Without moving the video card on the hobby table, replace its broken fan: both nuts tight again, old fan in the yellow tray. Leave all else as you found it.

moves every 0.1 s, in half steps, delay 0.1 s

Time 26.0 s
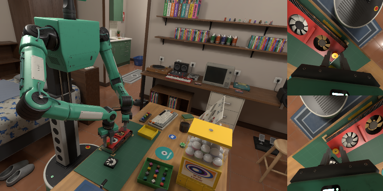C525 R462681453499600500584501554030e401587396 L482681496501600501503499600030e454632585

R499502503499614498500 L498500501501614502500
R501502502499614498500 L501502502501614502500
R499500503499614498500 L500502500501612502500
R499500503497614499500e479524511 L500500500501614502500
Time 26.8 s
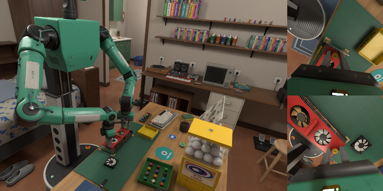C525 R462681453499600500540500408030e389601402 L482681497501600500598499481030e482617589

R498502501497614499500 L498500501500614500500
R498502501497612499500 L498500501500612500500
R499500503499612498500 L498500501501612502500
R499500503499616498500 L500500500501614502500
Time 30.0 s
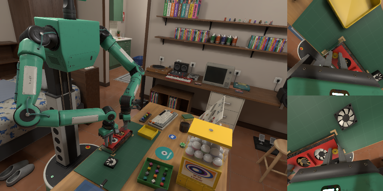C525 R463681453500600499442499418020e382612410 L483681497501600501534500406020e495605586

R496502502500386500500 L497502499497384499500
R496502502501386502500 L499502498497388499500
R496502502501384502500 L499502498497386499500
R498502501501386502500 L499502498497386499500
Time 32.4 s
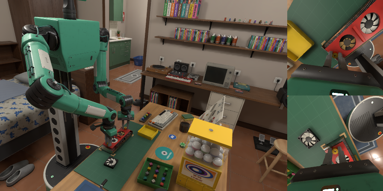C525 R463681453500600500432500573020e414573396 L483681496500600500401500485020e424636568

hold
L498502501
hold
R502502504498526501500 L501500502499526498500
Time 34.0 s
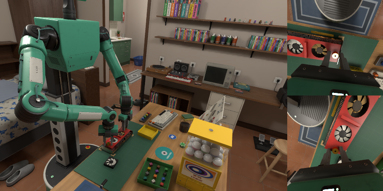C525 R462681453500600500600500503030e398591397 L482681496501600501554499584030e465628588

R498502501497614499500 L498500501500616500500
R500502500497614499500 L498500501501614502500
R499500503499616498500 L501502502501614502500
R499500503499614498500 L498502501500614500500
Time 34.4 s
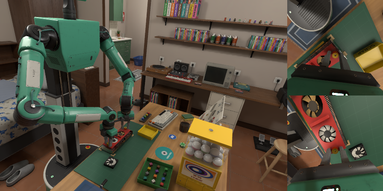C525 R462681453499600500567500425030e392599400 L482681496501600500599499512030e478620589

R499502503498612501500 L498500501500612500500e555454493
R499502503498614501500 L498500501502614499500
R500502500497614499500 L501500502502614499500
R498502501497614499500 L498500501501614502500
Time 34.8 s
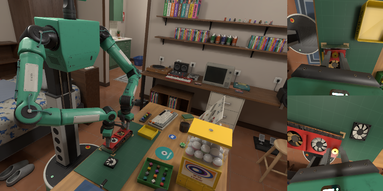C525 R462681453499600500487499401030e386606405 L482681496501600500574499433030e489611588

R499502503499614498500 L498500501501614502500
R499502503499614498500 L498502501500614500500
R498502501498612501500 L498500501500612500500
R498500501498612501500 L500500500502612499500
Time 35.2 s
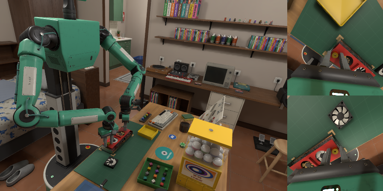C525 R462681453500600500416500445030e380614412 L482681496501600500497500400030e497602585

R498500501497616499500 L500500500502614499500
R499502503497614499500 L498500501500612500500
R499502503497612499500 L498500501501614502500
R499502503498614501500 L499502503501616502500
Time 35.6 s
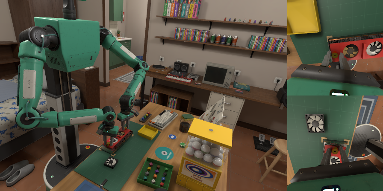C525 R462681453499600499404499529030e375622422 L482681496501600500422501437030e503594581

R500502500500614500500 L498502501500614500500
R500502500499588498500 L498500501500586500500
R498502501497542499500 L500500500500542500500
hold
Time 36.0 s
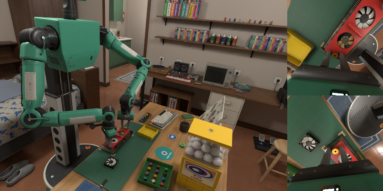C525 R462681453500600500447500585030e371629435 L482681496501600500400501504030e508586577

R498500501500500500500
hold
hold
R498502501500500500470 L498500501500500500470
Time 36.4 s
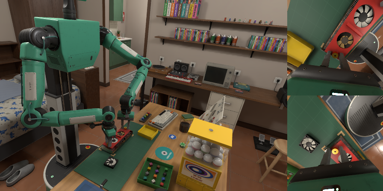C525 R462681453499600500448500585030e371630436 L483681496500600500400500505030e508586577

R500500500 L499502503
hold
hold
R501500502500474500500 L499502503500474500500e501498502
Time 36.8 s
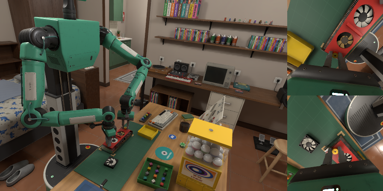C525 R462681453499600500448500585020e371630435 L483681496500600500400500505019e508586577

R501500502500428500500 L499502503500428500500
R499500503500396500500 L498502501500396500500
R499500503500386500500 L498502501500386500500
R499500503500386500500 L498502501498388501500
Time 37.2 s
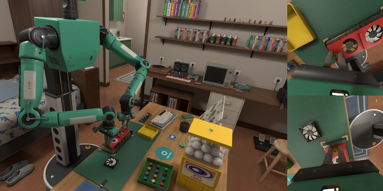C525 R462681453499600499410500544020e373625427 L483681496501600500413501450019e506590579

R499500503502386499500 L498502501497386499500
R499500503503386501500 L498502501497386499500
R496500502501386502500 L498502501498386501500
R496500502500384500500 L498502501498384501500
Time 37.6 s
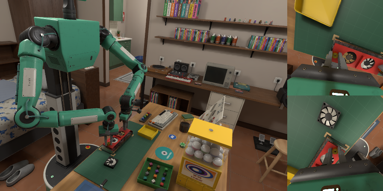C525 R463681453499600500408499460020e378617416 L483681496501600500481501402019e501598584

R496500502500386500500 L498502501498386501500
R496500502501386502500 L498502501497386499500
R496500502501388502500 L498502501497388499500
R496500502500386500500 L498502501497384499500
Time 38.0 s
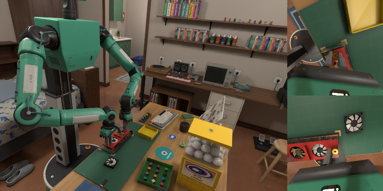C525 R463681453500600499471499404020e384609408 L483681497501600501562500422019e493607587

R496500502500386500500 L497502499497384499500
R498500501501386502500 L497504499497388499500
R498500501501384502500 L497504499497386499500e458534502
R497500499503386501500 L500504500497386499500
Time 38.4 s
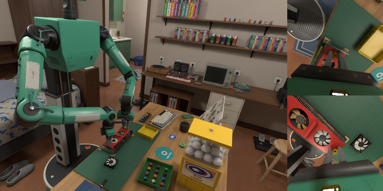C525 R463681453500600499554499416020e390601402 L483680497500600501600500497019e483616589

R497500499501386502500 L500504500497386499500
R497502499501386502500 L500504500497386499500
R497502499501386502500 L500504500500386500500
R497502499500386500500 L500504500498386501500
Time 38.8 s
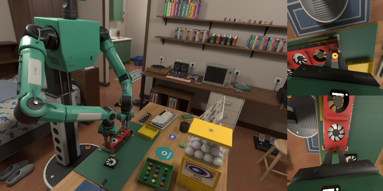C525 R463681453500600500599500487020e395594398 L482680496500600500567499574019e472624589

R497502499500388500500 L500504500497386499500
R497502499501386502500 L500504500499386498500e436528478
R497502499499386503500 L500504500499388498500
R497502499500386500500 L500504500497386499500
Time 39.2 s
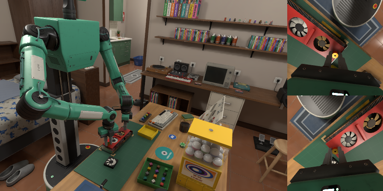C525 R462681453500600500575500567020e401587396 L482680496500600501488500599019e457631586

R499502498500386500500 L500504500497384499500
R499502498498386501500 L500504500497386499500e429514461
R499502498500386500500 L498504501497386499500
R500502500500384500500e536458499 L498504501497386499500
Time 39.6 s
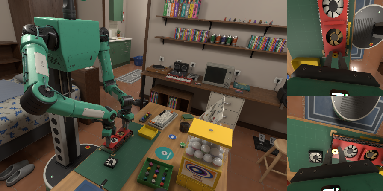C525 R462680453500600500497500600020e407580395 L483680496500600500416500555019e441636579

R498502501500386500500 L498504501499388498500e429502450
R500500500498412501500 L498502501500410500500
R500496500498458501500 L498498501500456500500
R498494501500490500500 L498496501
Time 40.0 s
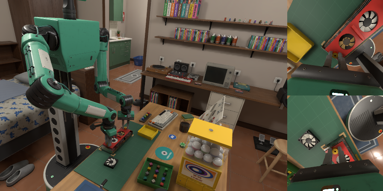C525 R462680453499600499433500574020e414573396 L483680496500600500401500486019e425636569

hold
hold
hold
hold
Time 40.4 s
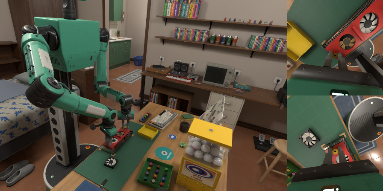C525 R462680453500600500431500573020e414572395 L483680496500600500401500485019e424636568

hold
hold
hold
R498486501 L498488501
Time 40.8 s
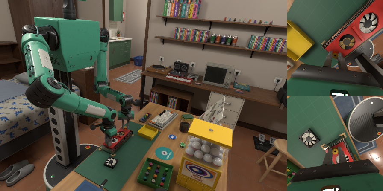C525 R462680453500600500431500573020e414572395 L482680496500600500401500485019e424636568

R504472498498504501500 L502476504
R526474486498526501500 L519478519
R553486476500548500500 L541488537
R570496469500560500500 L555500547e539500522
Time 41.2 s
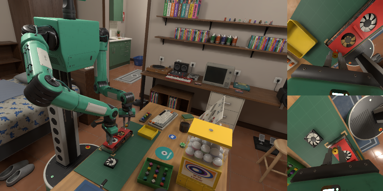C525 R466675450499600499442500581020e414570394 L485675499500600500401500485019e425636569

R575500466499564498500 L560514547e541500525
R574500464499566498500 L542540536e527500520
R570502466499566498500 L519562519e510500510
R566510466497572499500 L507564508e503500505
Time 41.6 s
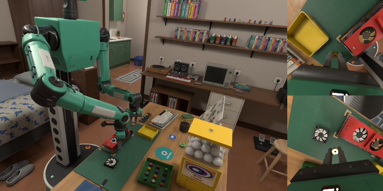C525 R482675442499600500486500599020e417572397 L496681507500600500401500485019e432636573

R560522467497578499500 L502554504e501500502
R538544482499584498500 L499538503e503500501
R516562496499588498500 L499526503
R503562501499576498500
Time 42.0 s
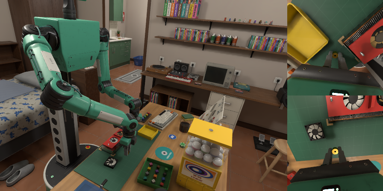C525 R493682436499600500546501589020e421578403 L497691507500600500401500485019e432636574

R499552503499558498500 L498504501
R498538501499532498500
R499524503499512498500
R498512501
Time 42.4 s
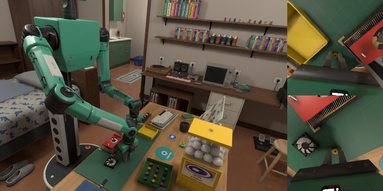C525 R493692437499600500575501567020e421586408 L496692507500600500401500485019e432637575

hold
hold
R498504501500500500512 L498502501500500500521
hold
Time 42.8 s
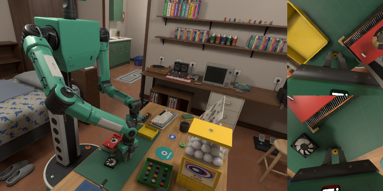C525 R493692437500600500575500566020e421587409 L496692507500600500401500485019e432636574

hold
R498502501
R498490501498502501500 L501490502
R498470501498508501500 L501470502
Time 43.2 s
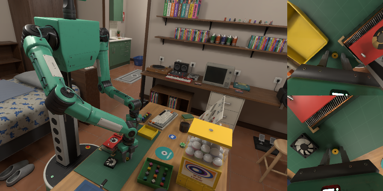C525 R493692436500600500576500566032e421587409 L496692507500600500401500485040e432637574

R500444500498526496500 L498446501496506500500
R501424502498554492500 L496428500492512502500
R496422509499576489500 L496428505487520505500e517500514
R490436519499586485500 L496440514481526508500
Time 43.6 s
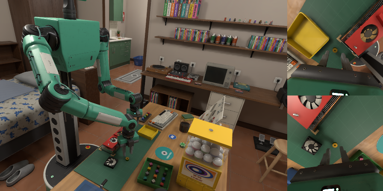C525 R493679437503600498591498541032e419581403 L496679507499600496400499492040e432637575

R485456531499590482500 L495458521475530509500
R482476542500588479500 L494480522467532511500
R477492546503586476500 L492494523465532510500
R475498550506584474500 L494498526463532507500
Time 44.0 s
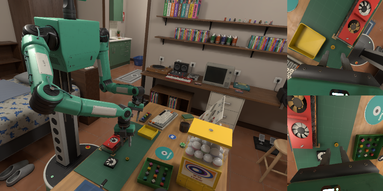C525 R490670443515599492596483476032e413581399 L495671511489597476402492516040e433637583

R473500551508584473500 L493500529462530505500
R471500552511584471500 L495502528462530505500
R473500551515582469500 L495502523467524502500
R473500551517580468500 L496500518475516500500
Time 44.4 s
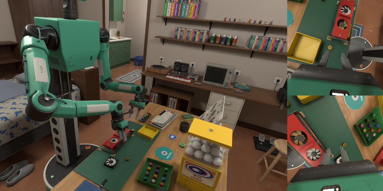C525 R484670455529595485558470424032e405592401 L494671517477586454408496539040e431637593

R474500548518576470500 L495502512485510501500
R476500543519566472500e471546527
R481500540519558472500e518494504
R481500540520556473500e578436485 L500502500500500500500
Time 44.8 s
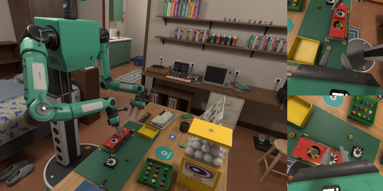C525 R479670465540589479503476403032e397604408 L494671519473581448411500545040e430637597

R482498537520554473500e616402487
R481500533521550475500e618402504
R484500525517542481500e598420517
R485500515511528487500e567446518
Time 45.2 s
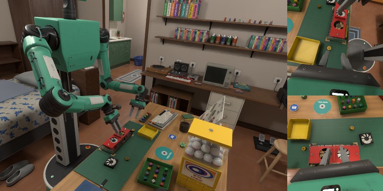C525 R476669472549583475463494407032e417589407 L494671518473581448411500545040e431637597

R490500508506514494500e534470511
hold
hold
hold
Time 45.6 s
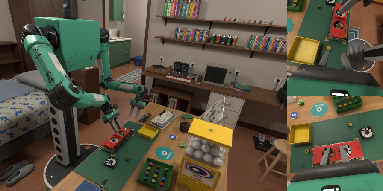C525 R475669474550582474454499411032e425582409 L494671519473581448411500545040e430637597

hold
hold
L498500501
hold
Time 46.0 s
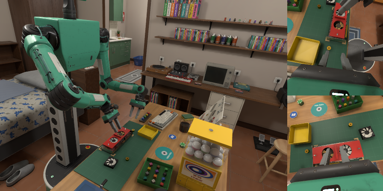C525 R475669474550583474455499411032e425582409 L494671519473581448411500545040e430637597

hold
R498520501499500498500e521486509
R498538501501500497500e536478519
R498538501e534480520
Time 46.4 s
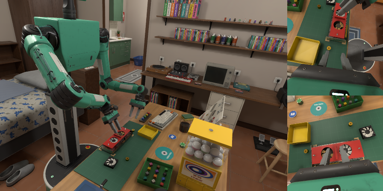C525 R475672474551582474455499411032e427582410 L494671518473581448411500545040e430637597

R497532499e526484518
R498530501e523488517
R498526501e519490515
R498516501e511494508
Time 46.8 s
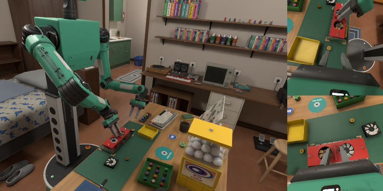C525 R475679474551582474455500411032e433579415 L494671519473581448411500545040e431637597

R497506499e502494499
Re502494499
R498502501
hold
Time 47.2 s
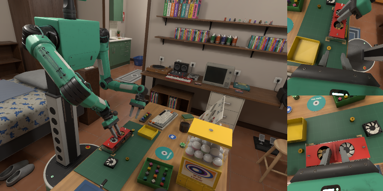C525 R475680474551582474455500411032e434579416 L494671519473581448411500545040e431637597

hold
hold
R498500501500500500469 L498502501499500498540
hold
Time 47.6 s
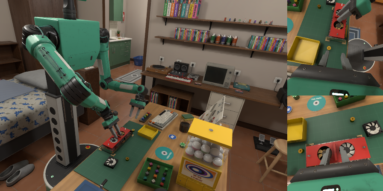C525 R475680474551582474455500411031e434579417 L494671519473581448411500545040e431637597

hold
hold
R497502499
hold
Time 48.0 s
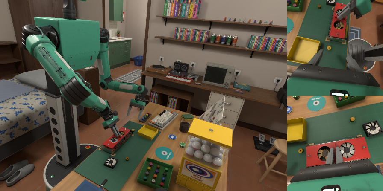C525 R475680474551582474455500411007e434579416 L494671519474581447411501545080e430637597

R498494501
R498482501
R498468496
R494456489500502500500e503462480
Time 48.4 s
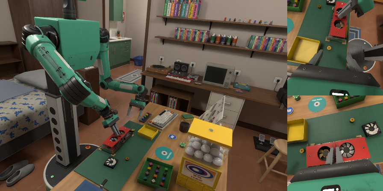C525 R475677474551582474455500411007e434578416 L494671519474581447411501545080e430637597

R484462466500510500500e488464466
R469484430501520502500e464472447
R456500408504526503500e448478437 L492500486
R453502398504528503500e440478435 L482498467
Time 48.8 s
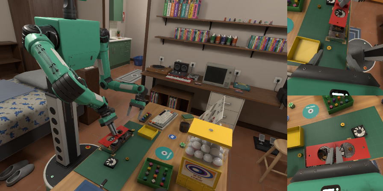C525 R470671463547583470446500416007e431572409 L494671519474581447411501545080e430637597

R453502398501528502500e438478440 L470496446
R454502400499528503500e438476445 L462496430
R454504402499530503500e438476449 L460496422
R453504401500530500500e420488450 L458496418
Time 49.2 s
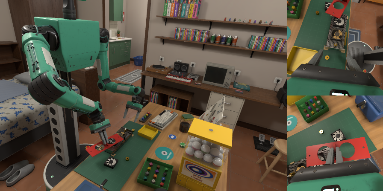C525 R460671441538584462429500430007e417569396 L487670505474581448411501545080e428638591

R455502401499528498500e407494451 L459494420
R454502400497528499500e413488457 L458496423
R454502402497528499500e429480466 L465496435
R456500408496526497500e439474472 L477498453
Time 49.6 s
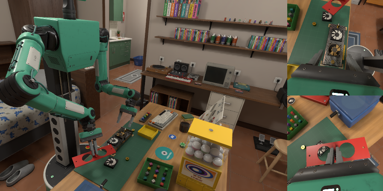C525 R450671419529584454415500447007e398567386 L478669488474581448411501545080e425638580

R465500423495522498500 L486500474
R474500444496518500500 L492500490
R485500467497510499500
R493500488499504498500
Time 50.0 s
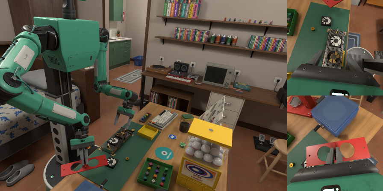C525 R443671403522582448408500460007e387564381 L475669483474581448411501545080e423637576

hold
R499500503
hold
hold
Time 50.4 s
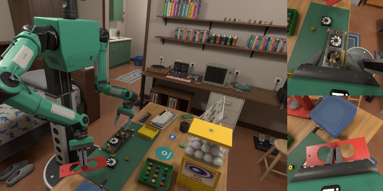C525 R442671402523582448408501461007e386563381 L476669483474581448411501545080e423637576

hold
hold
hold
hold
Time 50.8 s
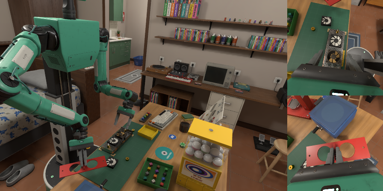C525 R442671402523582448408501461007e386563381 L476669483474581448411501545080e423637576

R500500504
L500500504
hold
hold
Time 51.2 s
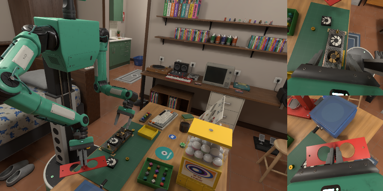C525 R442671402523582448408501461007e386564381 L476668483474581448411501545080e423637576

hold
L501528502
L501554502
L499560503
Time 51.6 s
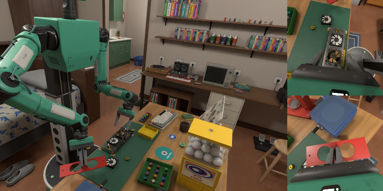C525 R442671403523582448408501461007e386564381 L476672483474581448411501545080e423637576

L499552503e509500504
L501544502500500500500
L501536502
L499522503
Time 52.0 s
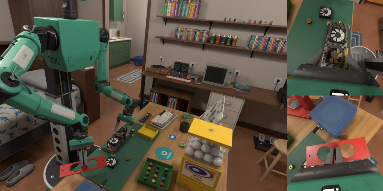C525 R442671403523582448408501461007e386563381 L476683483474581448411500546080e424637577

hold
hold
hold
hold
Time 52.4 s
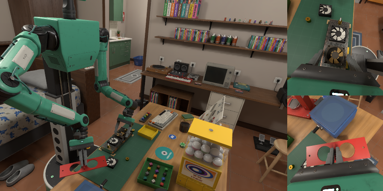C525 R442671403523582448408501461007e386564381 L476685483474581448411500545080e424637577

hold
hold
L499500503500500500460
L499500503500500500460
